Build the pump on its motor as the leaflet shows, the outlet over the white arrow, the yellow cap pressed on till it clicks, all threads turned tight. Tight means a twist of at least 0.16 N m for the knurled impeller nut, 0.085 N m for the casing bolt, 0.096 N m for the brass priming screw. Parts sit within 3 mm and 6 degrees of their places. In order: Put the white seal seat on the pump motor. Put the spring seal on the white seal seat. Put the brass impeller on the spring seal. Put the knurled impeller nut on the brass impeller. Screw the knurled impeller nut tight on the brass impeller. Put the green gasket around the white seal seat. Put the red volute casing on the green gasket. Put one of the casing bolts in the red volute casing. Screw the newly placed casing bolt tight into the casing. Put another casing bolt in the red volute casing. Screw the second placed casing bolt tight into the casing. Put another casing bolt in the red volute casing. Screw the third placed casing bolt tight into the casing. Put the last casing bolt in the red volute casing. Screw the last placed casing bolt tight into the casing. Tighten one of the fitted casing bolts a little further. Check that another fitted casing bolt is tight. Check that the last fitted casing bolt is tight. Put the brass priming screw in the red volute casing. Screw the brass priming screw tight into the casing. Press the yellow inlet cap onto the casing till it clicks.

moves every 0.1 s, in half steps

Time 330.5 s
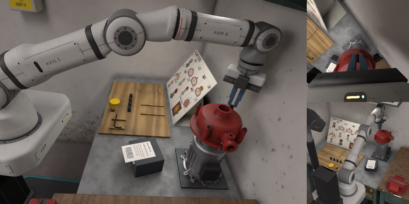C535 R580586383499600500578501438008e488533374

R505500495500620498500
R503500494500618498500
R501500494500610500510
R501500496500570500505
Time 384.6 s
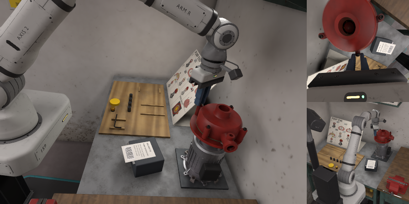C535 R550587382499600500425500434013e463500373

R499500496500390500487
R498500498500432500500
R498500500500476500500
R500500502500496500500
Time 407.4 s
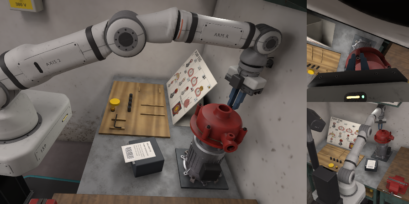C535 R580587382499600500551501414013e488533374

R497498504500392500500
R495498503500384498487
R498500502500412500500
R498498500500460500500
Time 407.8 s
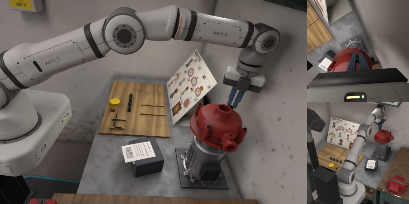C535 R579587383499600500595501468008e487531374

R500500500500490500500
hold
R500500498500532500500
R503500496500580500500
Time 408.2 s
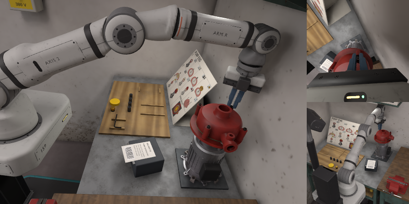C535 R579587382499600500588501453008e487531374

R503500496500610500500
R503500496500618500510
R502500498500588500504
R502500498500540500500
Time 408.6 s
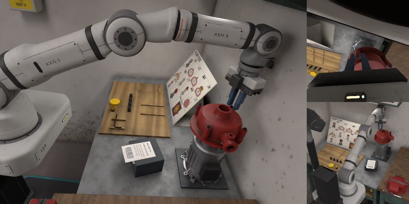C535 R580587382499600501537501407017e488532374

R500498500500480500500
R498498502500422500500
R497498504500390500500
R495498503500382498487
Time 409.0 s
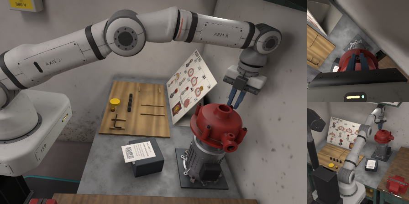C535 R579587382499600500582501443010e488533374

R496500501500412498500
R498500500500460500500
R500500500500522502500
R502500498500578500500
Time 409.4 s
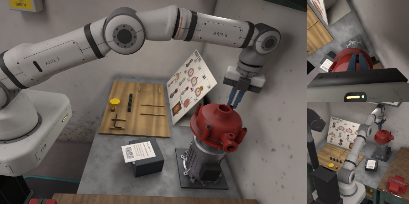C535 R579587382499600501588501453009e487531374

R503500496498610500500
R503500496500618500510
R502500498500588500504
R500500498500542500500
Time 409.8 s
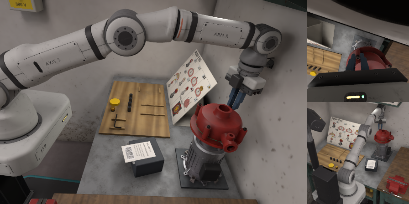C535 R580587382499600500537501407018e488532374

hold
R500498500
hold
hold
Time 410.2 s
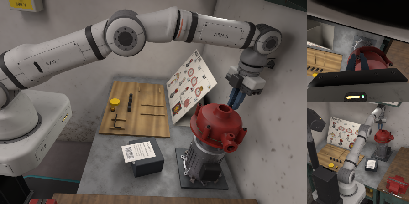C535 R580587382499600500535501406013e488533374

R500486500499500494500
R500474500501500486500
R500472500500500476500
R495480505500498469520
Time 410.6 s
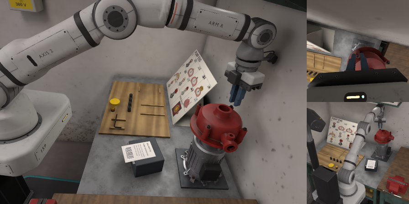C535 R580583382512599500535496406013e482522374

R473480534498490477500
R447474563498482487500
R434474579497478495500
R428478580496476499500
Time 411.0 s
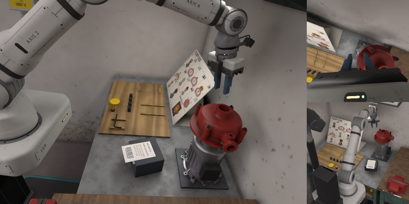C535 R568578395521598501547491412033e468505378

R423490577494476501500
R418502570493476503500
R411514561495476505500
R409528552497476506500
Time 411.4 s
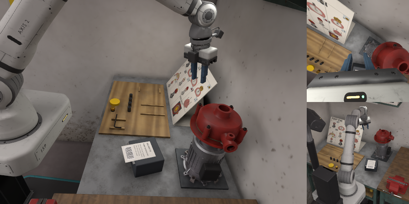C535 R550580410519598500562488422033e456496383

R406540544497476507500
R406546537497476507500
R406548535497476507500
R406546535497476507500
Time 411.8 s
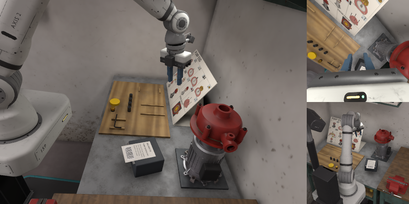C535 R529590418514599501576489435033e447490386

R406546535497476507500
R406548535497476506500
R406548535497476506500
R406548535499476508500
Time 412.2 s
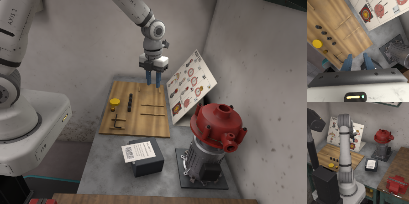C535 R509601426510599500586491450033e439487389

R408548536499478508500
R406548535499478508500
R406548537499476506500
R406548537499476506500
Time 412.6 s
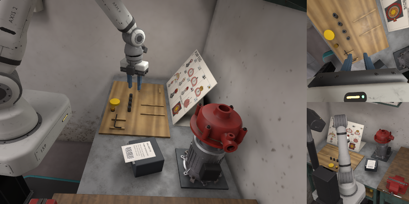C535 R488611434506600500594495467033e435486394

R406548535499476508500
R406550535499476508500
R413560532501478506500
R423572528501482506500
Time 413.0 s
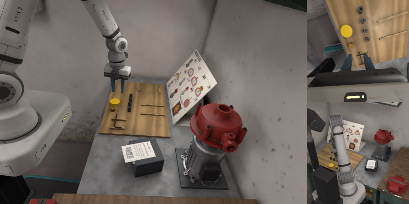C535 R469624441501600500599499483033e432488402

R448584519501488504500
R469588513502492502500
R485572505
R496548501
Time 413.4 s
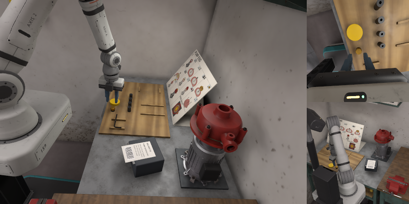C535 R463640443500600500599500488033e438497414

R500522498500500500500
hold
R500500500
hold
R500502500
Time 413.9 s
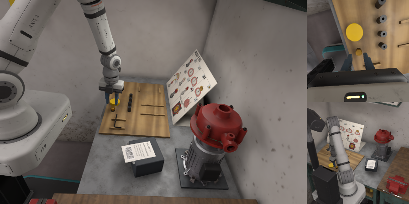C535 R463642443500600500599500488033e440499415

R502516498
R504530499
R504538499
R502534498
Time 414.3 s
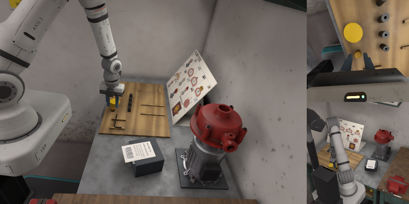C535 R464648443499600500599501488033e443503418

R500520500
hold
R498500500
R498500500500500500467
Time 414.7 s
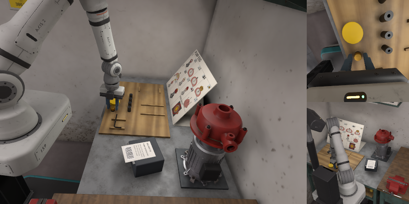C535 R464650443500600500599500488033e444504420

R500500500
hold
hold
hold
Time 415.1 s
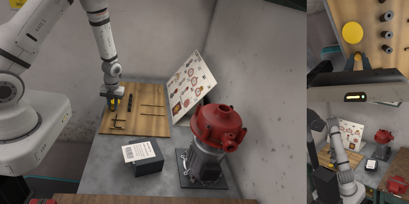C535 R464650443500600500599500488021e444505420

hold
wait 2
R500480500
R502458498500498500500
R513434486500494500500
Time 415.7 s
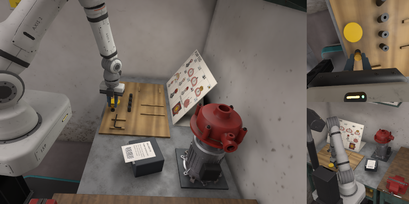C535 R464644442500600500599500489021e442501417

R529422473500490500500
R547428456500486500500
R560440442500482500500
R567446437500480500500
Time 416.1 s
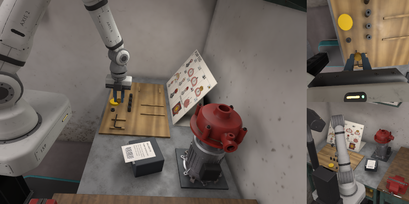C535 R475630432499600501600501501021e439492403

R569444436498480500500
R567444437498480500500
R567446437498478500500
R569446438498478498500
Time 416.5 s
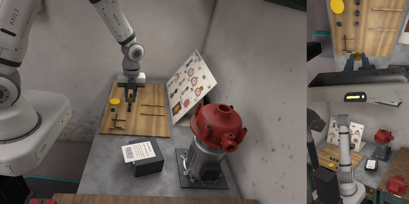C535 R489618418499600501599501517021e439488391

R567444435498480500500
R565444437500480500500
R567446437500478500500
R567446437498478498500
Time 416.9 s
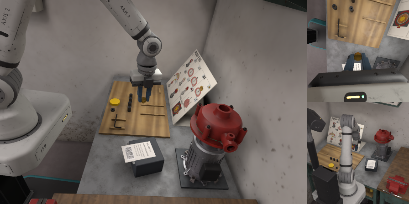C535 R504606405499600501595501533021e439486382

R567444437498480498500
R565444437498480500500
R565446437500480500500
R567448437500480500500
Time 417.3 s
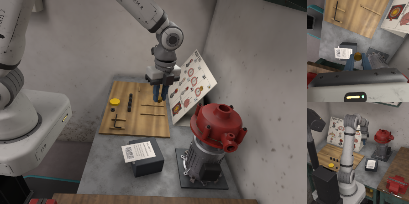C535 R518594391499600501588500547021e441486376

R567446437498478500500
R567448435498478500500
R567454433500480500500
R570460432500480500500
